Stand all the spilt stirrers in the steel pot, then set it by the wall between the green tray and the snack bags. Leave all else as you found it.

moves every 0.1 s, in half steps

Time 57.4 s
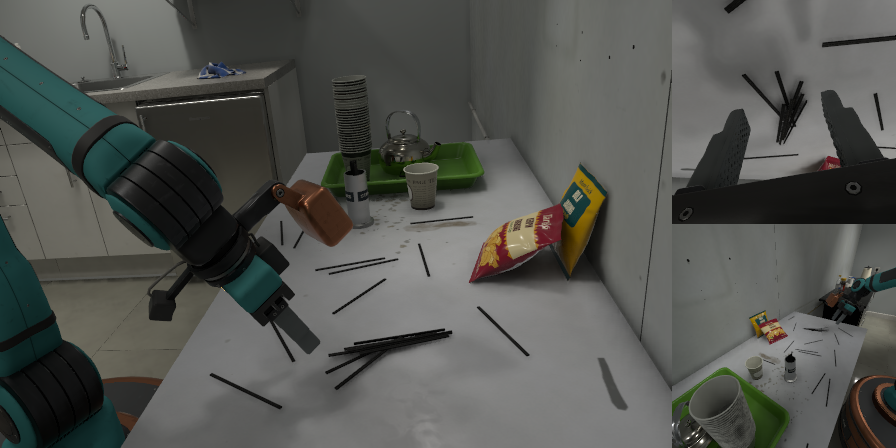C522 R481590392541588525448500585056

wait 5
R499498502
hold
hold
R531518494507492493465
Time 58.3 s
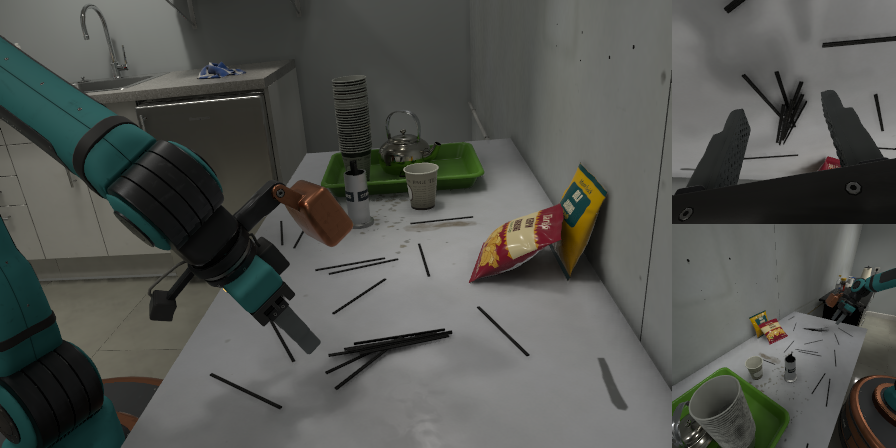C522 R481590392541588524448501585056

R561538488514486483500
R574560482518482476500
R559562487519480475500
R532552495519480475500
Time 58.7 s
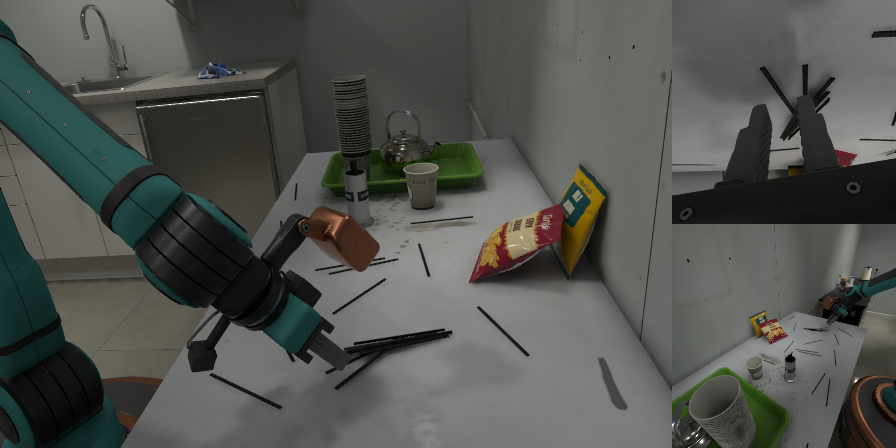C522 R491598390546581535441499580021

R514538497518482476500
R503520499511488483500
R500508500
R499502502
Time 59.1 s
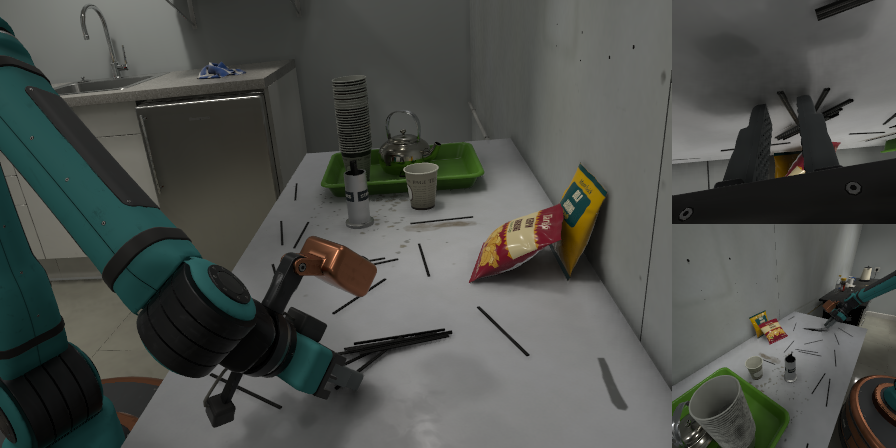C522 R494605389552571547433500574021

hold
R499500502500500500485
hold
hold
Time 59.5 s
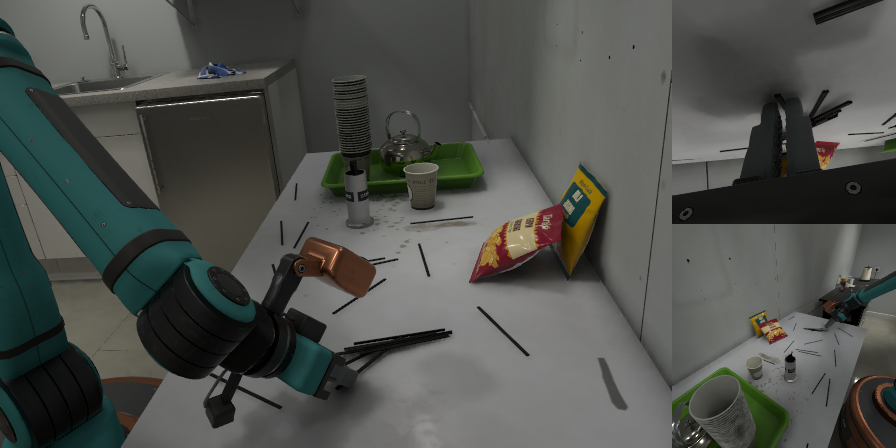C522 R494605389552571548432500574004

hold
hold
hold
hold
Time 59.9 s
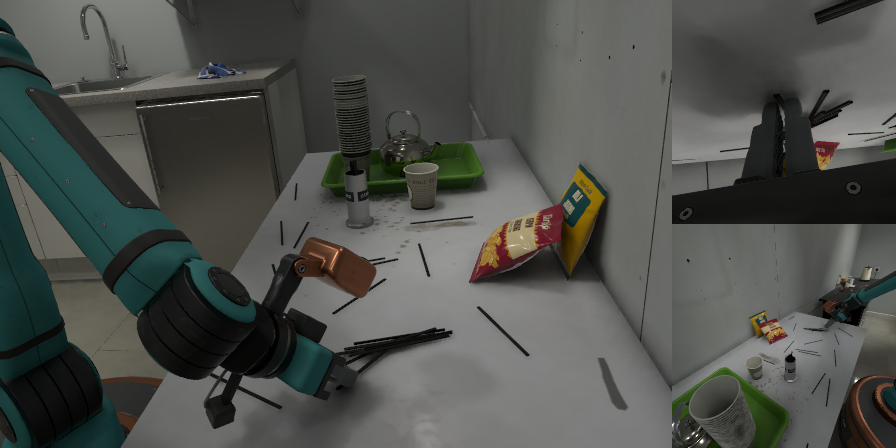C522 R494605389552571548432500574004

hold
R497488505494508506500
R492476512488514514500
R491468518484520520500
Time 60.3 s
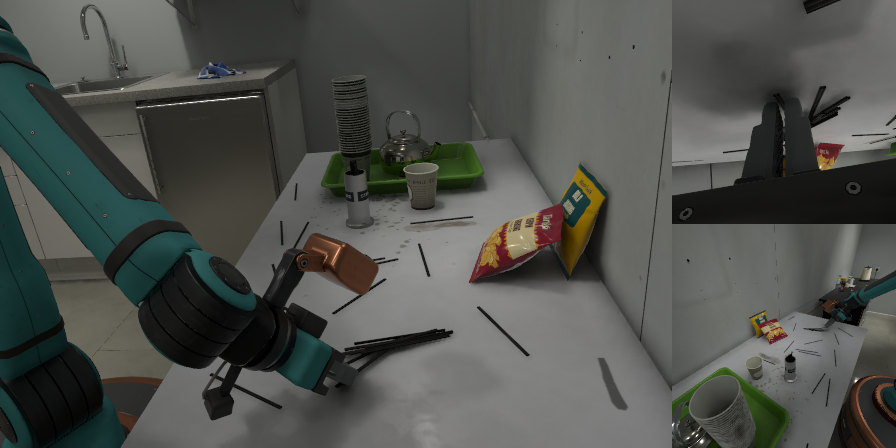C522 R494604389552573545434500575004

R489468519483520522500
R492470519484520523500
R495470518486520522500
R498470518487520523500
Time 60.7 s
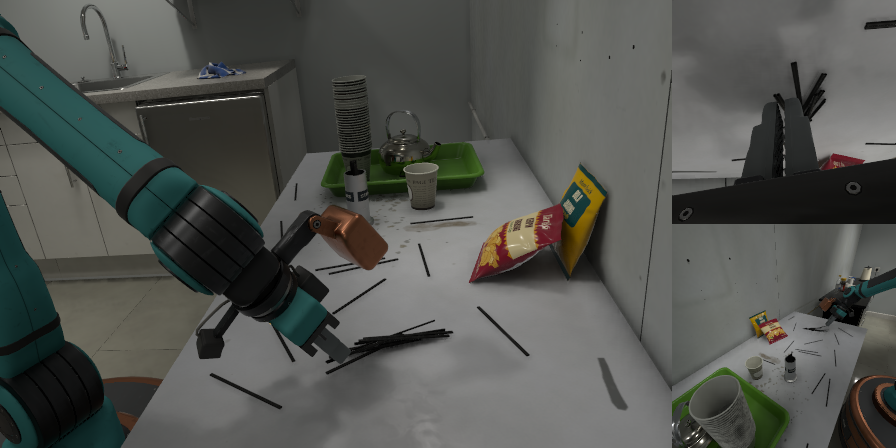C522 R492598393544585530446499584004

R497470519487520523500
R498468521489520524500
R499462523489520524500
R499454533490520525500
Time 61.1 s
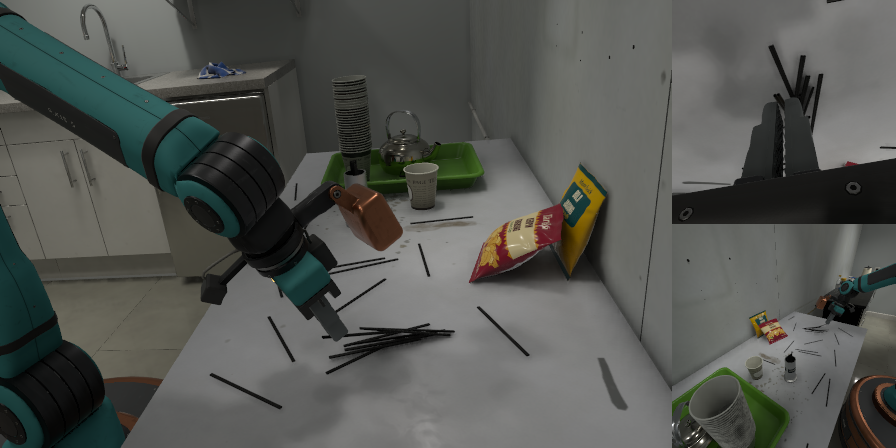C522 R492593397534592518457498590004

R500442543492520526500
R497430565495520526500
R496424584495520526500
R497424602495520526500
